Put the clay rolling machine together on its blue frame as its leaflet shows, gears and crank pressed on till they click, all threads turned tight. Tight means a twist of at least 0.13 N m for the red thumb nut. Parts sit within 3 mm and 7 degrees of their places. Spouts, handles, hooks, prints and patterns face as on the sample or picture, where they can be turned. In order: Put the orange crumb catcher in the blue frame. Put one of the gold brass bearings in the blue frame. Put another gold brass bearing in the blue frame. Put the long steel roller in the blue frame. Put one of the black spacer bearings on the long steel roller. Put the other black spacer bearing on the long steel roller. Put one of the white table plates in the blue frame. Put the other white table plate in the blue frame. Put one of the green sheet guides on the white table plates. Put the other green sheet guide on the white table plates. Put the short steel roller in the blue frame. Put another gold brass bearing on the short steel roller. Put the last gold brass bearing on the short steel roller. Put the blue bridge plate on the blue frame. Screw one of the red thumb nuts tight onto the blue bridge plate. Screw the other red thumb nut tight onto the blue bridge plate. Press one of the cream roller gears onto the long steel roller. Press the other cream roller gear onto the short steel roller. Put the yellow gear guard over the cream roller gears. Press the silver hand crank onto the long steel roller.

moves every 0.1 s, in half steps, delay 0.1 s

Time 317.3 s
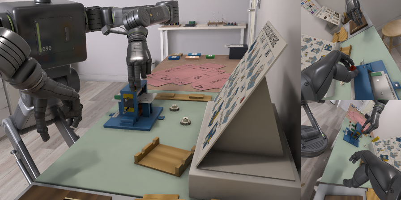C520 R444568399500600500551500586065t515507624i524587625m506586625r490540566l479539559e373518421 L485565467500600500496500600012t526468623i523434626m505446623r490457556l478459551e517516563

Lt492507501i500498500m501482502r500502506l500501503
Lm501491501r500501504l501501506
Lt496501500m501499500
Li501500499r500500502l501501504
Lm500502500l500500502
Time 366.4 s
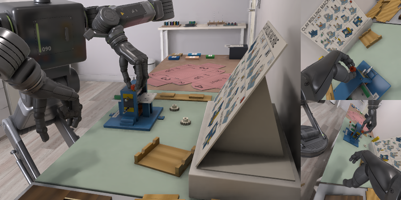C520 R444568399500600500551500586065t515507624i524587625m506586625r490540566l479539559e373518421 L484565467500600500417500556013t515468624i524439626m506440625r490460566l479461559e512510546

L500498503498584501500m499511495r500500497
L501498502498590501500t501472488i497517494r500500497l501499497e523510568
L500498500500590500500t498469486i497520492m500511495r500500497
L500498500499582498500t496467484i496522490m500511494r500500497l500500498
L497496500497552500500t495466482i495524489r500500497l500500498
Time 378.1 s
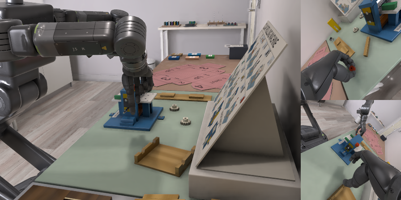C520 R485568433500600500502500600065t515507624i524587625m506586625r490540566l479539559e413518417 L487595541500600500414500551011t515465624i525439625m506439625r491460559l480463556e457526631

L499470496
L497462490500498500500
L495454474500494500500
L491448456500492500500
L491444443500492500500
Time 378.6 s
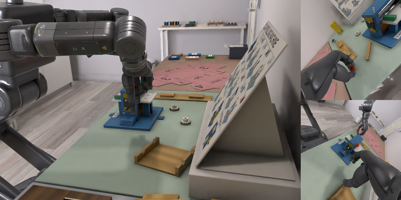C520 R485568433500600500502500600065t515507624i524587625m506586625r490540566l479539559e413518417 L487585537500600500413500549011t515465624i525439625m506439625r491460559l480463556e461522626

L492440438500490500500e534468433
L491438433500488500500
L490436429500488500500
L488434426500488500500
L488434426500488500500
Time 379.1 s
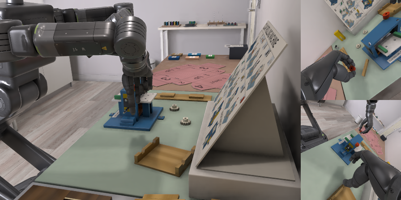C520 R486568433500600500502500600065t515507624i524587625m506586625r490540566l479539559e413518416 L485569519500600500408500539011t515465624i525439625m506439625r491460559l480463556e469514606

L489438427500488500500e512460415
L490448429500488500500e506462417
L491466433500488500500
L491490443500490500500
L495510468
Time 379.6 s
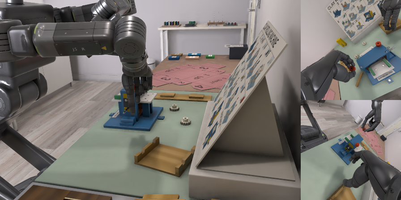C520 R485568433500600500502500600065t515507624i524587625m506586625r490540566l479539559e413518416 L482557499499600500404499529011t515465624i525439625m506439625r491460559l480463556e471507583

L498522491
L498518504499500498500
hold
hold
hold
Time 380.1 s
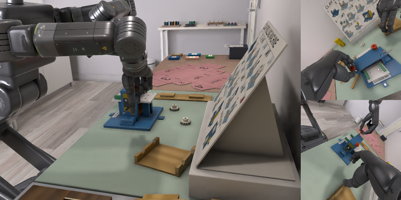C520 R486568433500600500502500600065t515507624i524587625m506586625r490540566l479539559e413518416 L482560496500600500404500527011t515465624i525439625m506439625r491460559l480463556e471509582

L498502504496500495500
L497508505494500492500
L498510507495500494500
L498508504
L498510501
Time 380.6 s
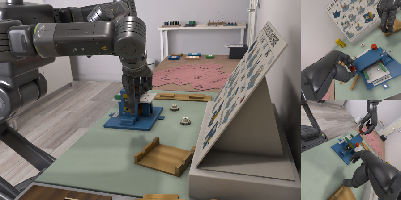C520 R485568433500600500502500600065t515507624i524587625m506586625r490540566l479539559e413518416 L482562497504600497404505527011t515465624i525439625m506439625r491460559l480463556e471510583

L498510501
L500512503
L501512502
hold
L500500503
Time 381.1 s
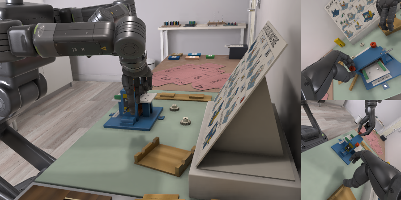C520 R485568433500600500502500600065t515507624i524587625m506586625r490540566l479539559e413518416 L482565497504600497404505527011t515466624i525440625m506440625r491460559l480463556e471512583

hold
hold
L501500502500510500500
L501500502500522500500
L500500503500530500500e500498526
L501500502500532500500
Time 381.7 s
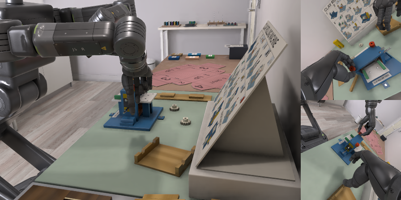C520 R485568433500600500502500600065t515507624i524587625m506586625r490540566l479539559e413519416 L482565497504600497407505537011t515466624i525440625m506440625r491460559l480463556e471512587

L501500502500534500500
L501500502498534501500
L501500502498534501500
L501500502500534500500
L501500502499534498500
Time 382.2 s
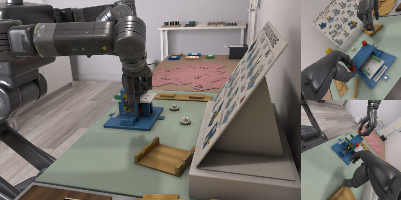C520 R485568433500600500502500600065t515507624i524587625m506586625r490540566l479539559e413519416 L482565497502600496423504564011t515466624i525440625m506440625r491460559l480463556e471513594

L501500502499532498500e497500522
L501500502500530500500
L500500500500526500500
L500500500500516500500
hold
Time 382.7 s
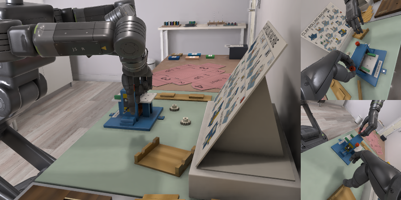C520 R485568433500600500502500600065t515507624i524587625m506586625r490540566l479539559e413519416 L482565497501600495443505582011t516466624i525440625m506440625r491460559l480463556e470513599

hold
Lt501483494i498508497m500507497l499500500
Lt500494498i499503499m500502499l500500501
Lt500501500i500499500m500499500l501500500
Lt500501500i500499500m500499500l501500500
Lt500501500i500498500m500498500
Lt500501500i500497500m500497500
Lt500505500i500494500m500494500r500500501l500500501
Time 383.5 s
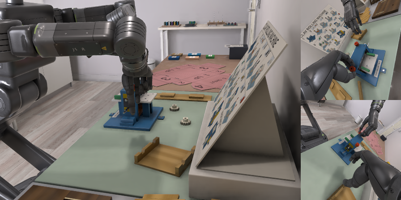C520 R485568433500600500502500600065t515507624i524587625m506586625r490540566l479539559e413518416 L482565496501600495444505583017t515469625i525437625m506438625r491460559l480463556e470513598

Lt500507500i500494500m500494500r500500503l500499501
Li499496500r500500504
Lt500503500l500499501
Lm500499501r499499503
Lt500499500r500500502l500500501
Lr500500502l500499501
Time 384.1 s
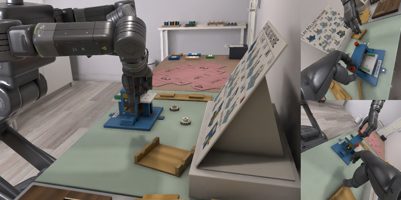C520 R485568433500600500502500600065t515507624i524587625m506586625r490540566l479539559e413518416 L482565496501600495444505583029t515475625i524432625m506431626r490460565l479462558e470513598

Lr500500502
Ll500499501
Ll500500501
Ll500500501
L498498504
L497500505
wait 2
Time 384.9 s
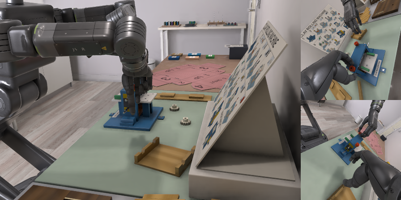C520 R485568433500600500502500600065t515507624i524587625m506586625r490540566l479539559e413518416 L482565497501600495444505583028t515475625i524432625m506431626r490460566l478461559e470514599

hold
L513496513504494502500
L524494524510488503500
L516494530507484502500
L497498525503484500500
L476498501500486500500
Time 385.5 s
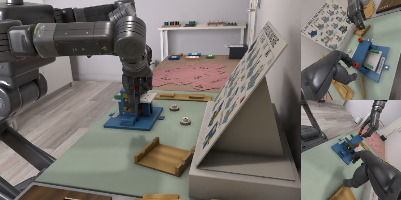C520 R486568433500600500502500600065t515507624i524587625m506586625r490540566l479539559e413518416 L485565502500600500436500577028t515475625i524432625m506431626r490460566l478461559e470512601

L462496474500486500500
L452496459500486500500e505488442
L451498454500486500500e505488438
L488498459500486500500i500504499m501502499
L529500472500486500500i500501500m501504498
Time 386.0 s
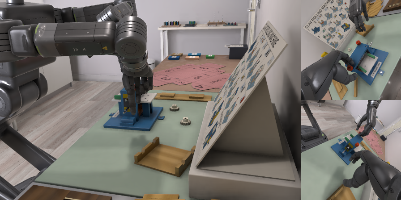C520 R485569433500600500502500600065t515507624i524587625m506586625r490540566l479539559e413519416 L477565494500600500426500567030t515475625i524431625m506430626r490460566l478461559e471510588

L542498502498486501500
L535500528498484501500i500499500
L529498541500484500500
L525498544502484499500t495499499
L500498546499484498500t494495499m500499501e496492531
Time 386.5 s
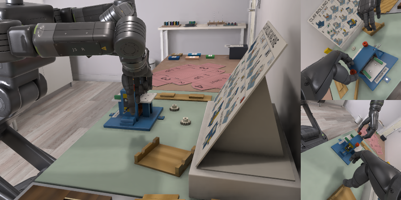C520 R485568433500600500502500600065t515507624i524587625m506586625r490540566l479539559e413518416 L486565497500600500417500556032t518479625i524431625m507432625r490460566l478461559e471511592

L470498539499486498500
L458496505500486500500t500499500
L464498467501486502500t501500500
L471498447502486499500
L473500443500486500500i501505499
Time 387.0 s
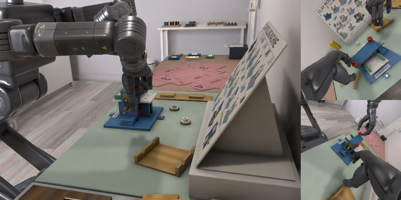C520 R486568433500600500502500600065t515507624i524587625m506586625r490540566l479539559e413518416 L480565498500600500410500543031t515475624i523427626m507431626r490460566l478461559e471510585

L503498459500486500500i500504500m500502499
L536498484500486500500i500501500m500504498e499498476
L541498516500484500500m500501499
L525498539500486500500
L514496547500492500500
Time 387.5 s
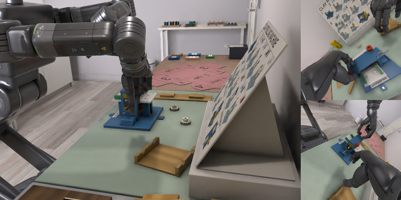C520 R485569433500600500502500600065t515507624i524587625m506586625r490540566l479539559e413518416 L484565493500600500405500530029t518476624i524432625m506431625r490460566l478461559e471509581

L511498550t495498500m500500501
L489498544t495495499
L462498530
L462498494t500499500e499494486
L475498459t501500500e499494453
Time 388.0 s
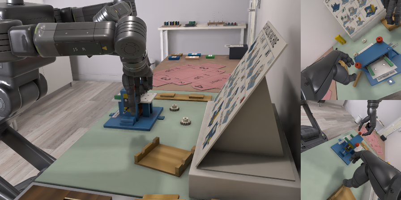C520 R486568433500600500502500600065t515507624i524587625m506586625r490540566l479539559e413518416 L482565503500600500404500527028t514475624i524432625m506431626r490460566l478461559e471509587

L481498444500500500500t501501500e497496438
L480498442
L509496463m500502499
L537498489
L536498520
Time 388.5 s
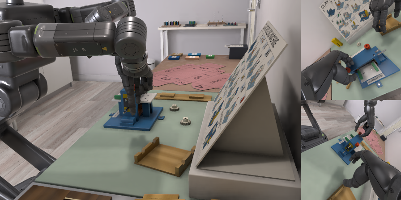C520 R485569433500600500502500600065t515507624i524587625m506586625r490540566l479539559e413518416 L481565491500600500404500527029t515475624i524431625m506431625r490460566l478461559e471509577

L522498541
L514498547
L511498547
L488500543t496494499e500494538
L462500530t499497500
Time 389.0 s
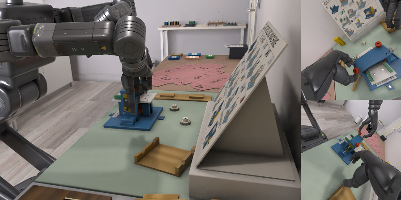C520 R485568433500600500502500600065t515507624i524587625m506586625r490540566l479539559e413518416 L486565501500600500404500527030t515476624i524431625m506431625r490460566l478461559e471509588

L462496494t500499500
L473496460
L480498445
L481498444
L508498461
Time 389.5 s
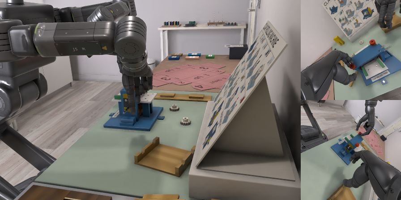C520 R486569433500600500502500600065t515507624i524587625m506586625r490540566l479539559e413518416 L479565495500600500404500527031t515475624i524430625m506428626r490460566l478461559e471509578

L536498487m501504499e499498496
L538498519
L524498540
L514500547
L511498550t495498500
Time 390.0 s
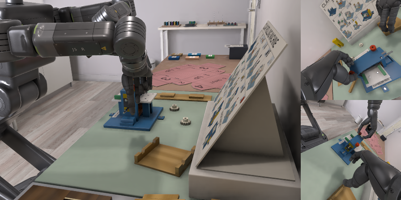C520 R485568433500600500502500600065t515507624i524587625m506586625r490540566l479539559e413518416 L485565495500600500404500528032t520479625i524431625m507431625r490460566l478461559e471509583

L489498544t495495499
L462498530
L462498494t500499500
L475498459t501500500e499492450
L480498445
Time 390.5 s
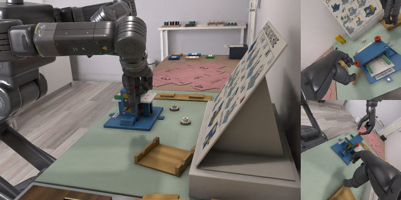C520 R485568433500600500502500600065t515507624i524587625m506586625r490540566l479539559e413518416 L481565501500600500404500527029t514475624i523430625m507431625r490460566l478461559e471509584

L481498444
L509498463i500503500m500502500
L537498489m500504499
L538498519m500501500
L521498537i500499500
